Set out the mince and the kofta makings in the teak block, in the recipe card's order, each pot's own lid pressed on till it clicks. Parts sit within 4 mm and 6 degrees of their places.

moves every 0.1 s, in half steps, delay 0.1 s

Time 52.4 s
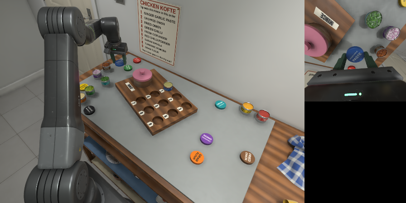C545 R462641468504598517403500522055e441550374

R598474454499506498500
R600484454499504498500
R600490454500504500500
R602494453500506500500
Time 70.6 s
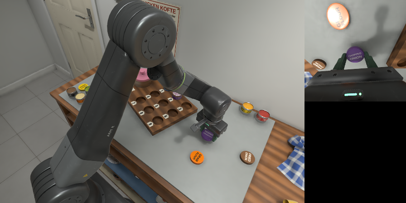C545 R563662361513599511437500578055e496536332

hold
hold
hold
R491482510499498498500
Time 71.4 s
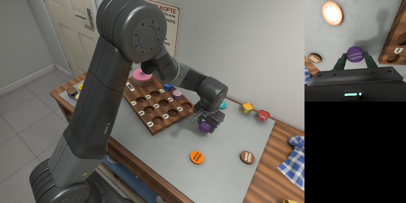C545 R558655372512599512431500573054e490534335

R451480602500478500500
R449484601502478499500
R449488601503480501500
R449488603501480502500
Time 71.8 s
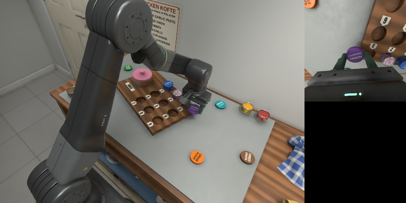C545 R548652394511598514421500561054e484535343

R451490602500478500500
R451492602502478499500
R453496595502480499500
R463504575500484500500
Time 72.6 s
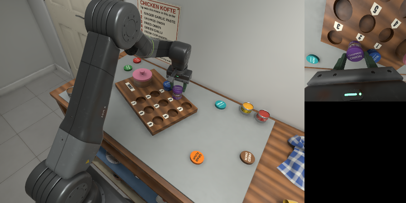C545 R535652423507599515410500543054e479542357

R499498498
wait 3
R500500496
hold
hold
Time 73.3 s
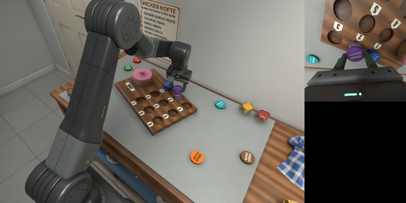C545 R535652423507599515410500543054e479542357

hold
R499486498504500498500
R499476498505500496500
R499488498505500496500
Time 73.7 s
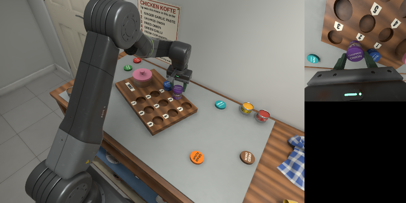C545 R535649423509598518410500543054e478541355

R500508500505500498500
hold
hold
R498498496
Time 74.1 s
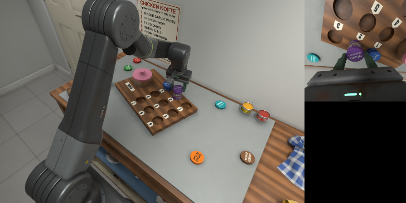C545 R535651423509598519410500543054e478541355

hold
R499500498
R499512498
R499524498
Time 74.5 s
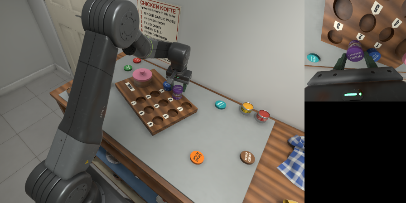C545 R535652423509598519410500543054e478541356

R499528498
R499526498
R499524498
R499520498
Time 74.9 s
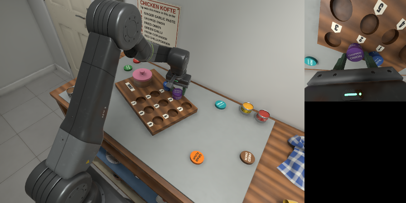C545 R535658423509598520410500543054e479544358

R499514498
R499512498
R499502498
R499490498
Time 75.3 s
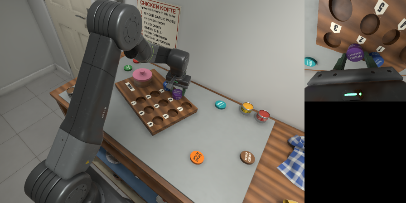C545 R535658423509598520410500543054e480544358

R499488498
hold
hold
hold
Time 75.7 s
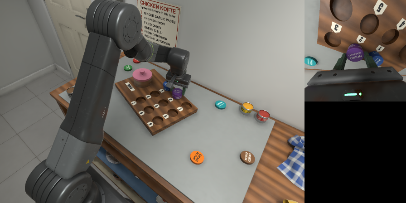C545 R535657423509598519410500543054e479543357

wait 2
R499504498
R499510498500500500515
R499508498
hold
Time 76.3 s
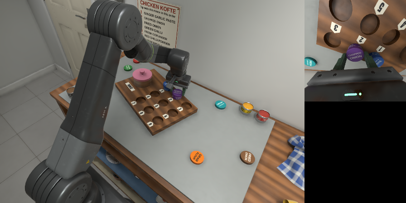C545 R535658423509598519410500543054e479544358

hold
hold
hold
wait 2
R499478498
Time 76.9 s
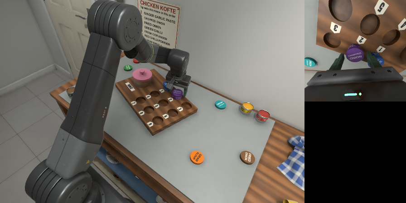C545 R535659423509598519410500543069e479544358

R496452500
R485424506502498499500
R470410516500496500503
R446416531500496500500
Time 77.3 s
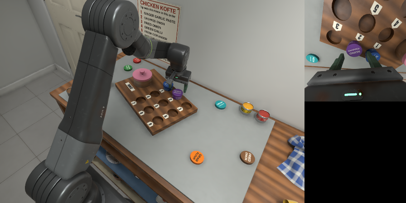C545 R533647424509598520409500542069e475538353

R425436544500494500500
R412462554502492499500
R405484557502492499496
R403500558500490500500
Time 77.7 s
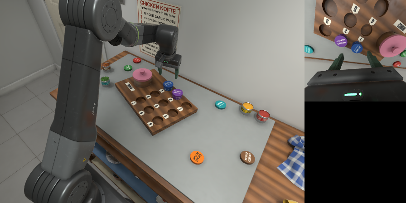C545 R517636434509597521408500538072e465535354

R403508558500490500500
R403512558503492501506
R402512556503492501500
R402512556503490501500
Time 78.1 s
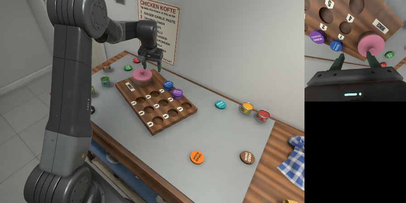C545 R496638447508597522405500532068e456538360

R403512558502490499500
R405512557502490499500
R404512556503492501500
R404512556503492501500
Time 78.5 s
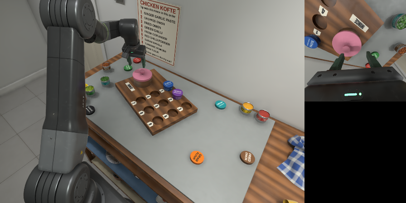C545 R476640460507597523403501525068e447544368

R404512556503490501500
R403512558503490501500
R403512558503490501500
R404514556502492499500
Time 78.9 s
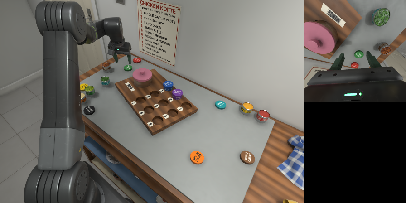C545 R455643473505597524402500519068e438552376

R406516555502492499500
R409522556503492501500
R413528551501492502500
R436532537501494502500
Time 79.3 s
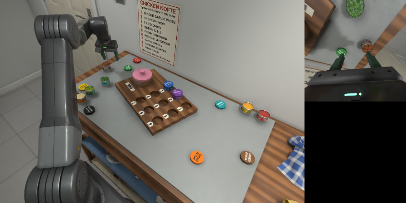C545 R433649487503597525401500512068e428565384

R461530521502496499500
R485518506
hold
hold
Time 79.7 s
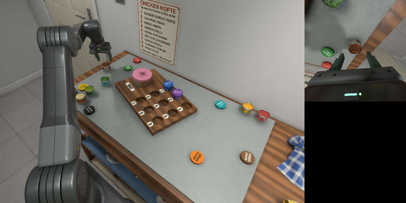C545 R428654490503597525401501511068e425570387

R501496497
hold
hold
R503496497
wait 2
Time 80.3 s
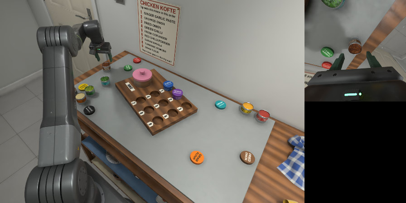C545 R428653490503597525401501511068e425570386

hold
R499510498
R499522498
R499536498
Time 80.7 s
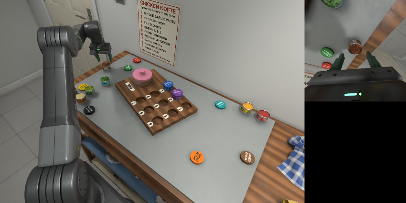C545 R428656490503597525401501511068e425571387

R499542498
R500540496
R500528496501498502468
R501514497
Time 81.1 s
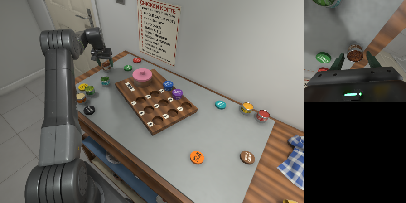C545 R428664490503597525401500510068e425574389

R501506497500500500500
hold
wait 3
R501494497
R501486497
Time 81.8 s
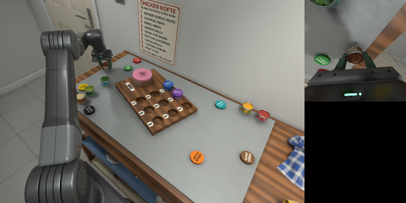C545 R428665490503597525401500510049e425575389

R501468497
R499454498
R499446498
R501450497
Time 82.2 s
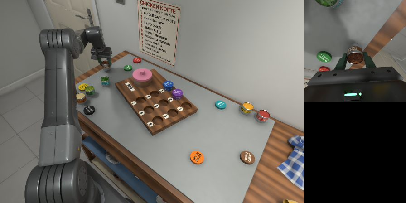C545 R428659490503597525401500510049e425571387

R501468497
R501486497
hold
hold
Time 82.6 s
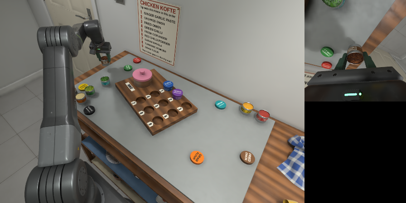C545 R428654490503597525401500510049e425570387

R502476495
R508452492
R526430480500502500500
R546424466500504500500
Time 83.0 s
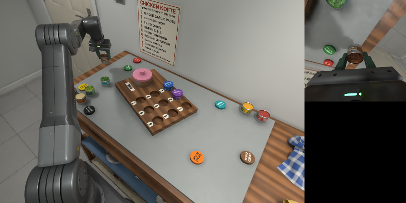C545 R430645489503597525401500511049e427565384

R568432450500506500500
R581450440500506500500
R587470435500506500500
R589482434500506500500
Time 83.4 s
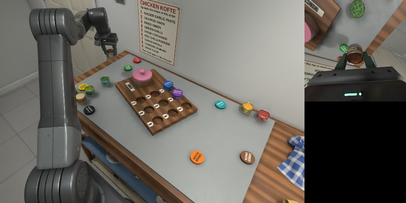C545 R446634477504597526401500515049e435550374

R591492434500506500500
R593494433500506500500
R595494432499508498500
R593494433499508498500
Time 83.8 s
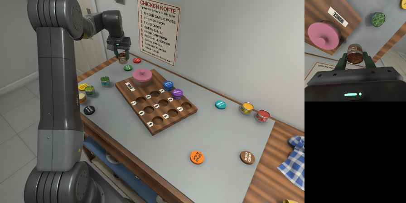C545 R468633462505597526402500520049e444541365

R593496433500506500500
R593496433500506500500
R593496433500506500500
R591494434500508500500
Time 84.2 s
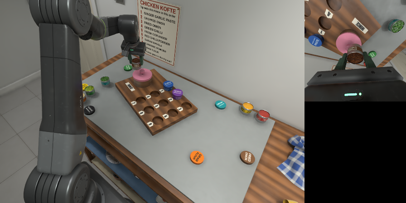C545 R485633450506596526403500524049e452535357

R593496433497508499500
R593496433499506498500
R593496433500506500500
R593494433500506500500
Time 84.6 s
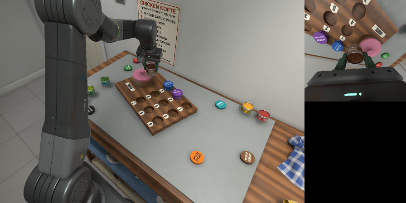C545 R505633436507597525404500529049e460531350

R592496431500506500500
R591496434499508498500
R591500434499508498500
R589508434500506500500
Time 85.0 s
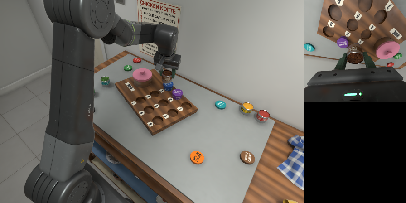C545 R527633420509597524406500534049e468530344

R587522435500506500500
R583538439500506500500
R569560452499506498500
R549576463
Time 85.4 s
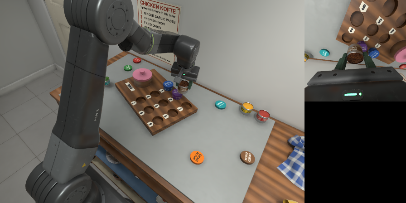C545 R542641409509597524407500537049e478533343

R528570479
R510552489
R500528496500502500500
hold
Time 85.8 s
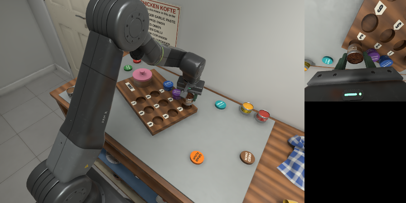C545 R546653406510597524408500538049e484537347

hold
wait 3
R498498501
hold
R497498499
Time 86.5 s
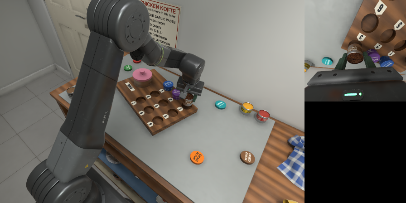C545 R546653406510597524408500538049e484538347

hold
R497498499
R497502499
R499514498
R499526498
R499530498
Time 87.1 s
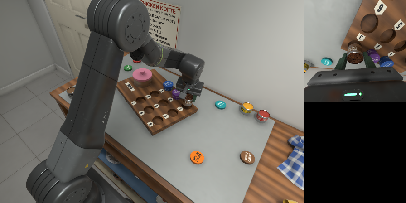C545 R546655406510597524408500538049e485539348

R499528498
R497526499
R497524499500500500514
R499514498
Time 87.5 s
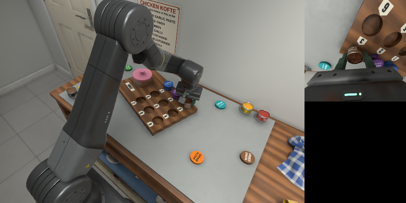C545 R546662407510597524408500539049e486542351

hold
R499500498
hold
hold
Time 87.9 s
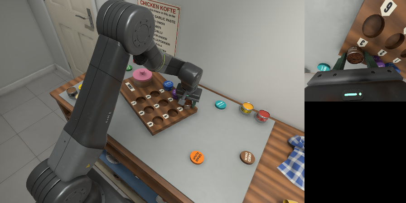C545 R546663406510597524408500539063e487542351

hold
hold
R499478498
R501456497
R508430488500502500500
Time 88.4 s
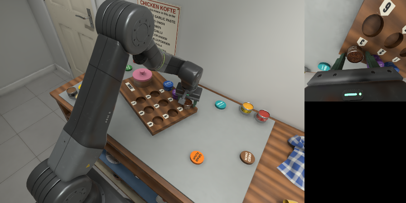C545 R546657406510597524408500539063e485540349

R519416474500508500511
R539428450498516501500
R556456429498522501500
R569486419498524501500
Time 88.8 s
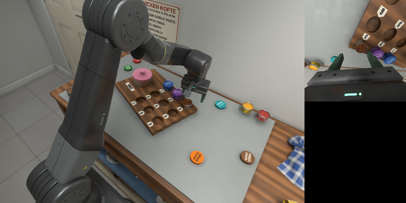C545 R553645397512597522412500548074e485534340

R569502415496526502500
R569516415496526502500
R568520415496526502500
R568522415498526501500
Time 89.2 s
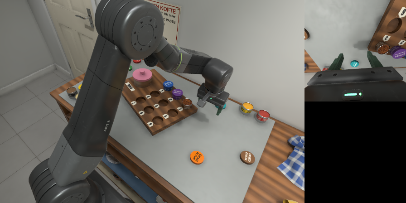C545 R570648376514598517424500565074e493536335

R566522416498526501500
R566522416498526501500
R566522416496526502500
R568524415496526502500
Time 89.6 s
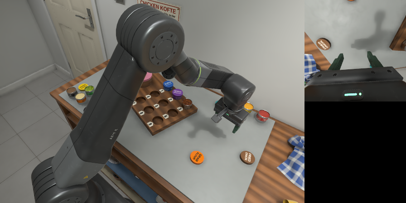C545 R585653358515598512438500579074e503540329

R567524418498524501500
R565528419498524501500
R560528423499524503500
R544528441498518501500
